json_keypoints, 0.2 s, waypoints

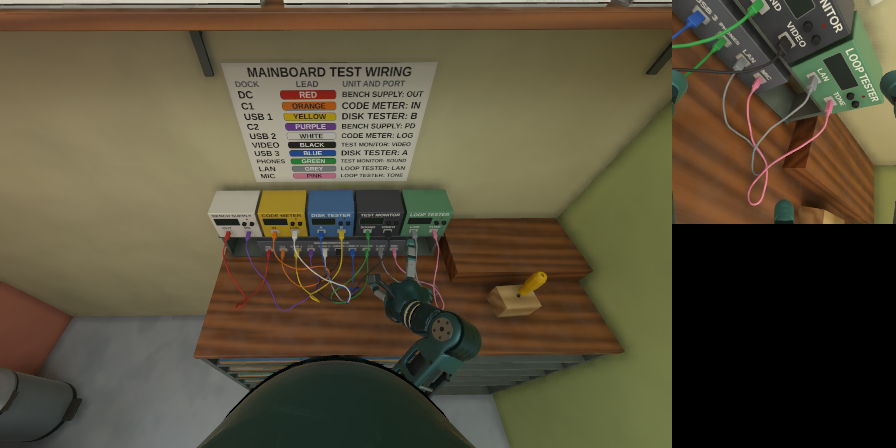R 445 -171 214, 86 -16 -48, 6 -91 41, 148, tips 0 -84 153, 73 42 153, -73 42 152. Base. Head 0 50. Camera 107 0 814, 64 0 -77, 0 -100 0
{"arm": {"points": [341.3, -151.3, 271.5, 440.3, -94.6, 179.6, 449.7, -247.1, 248.9], "thumb": [0.0, -84.5, 152.9], "index": [72.8, 42.0, 152.8], "middle": [-73.1, 42.2, 152.1]}, "base": [0.0, 0.0, 0.000], "head": [0.001, 0.873]}

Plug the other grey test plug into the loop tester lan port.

{"done": true}
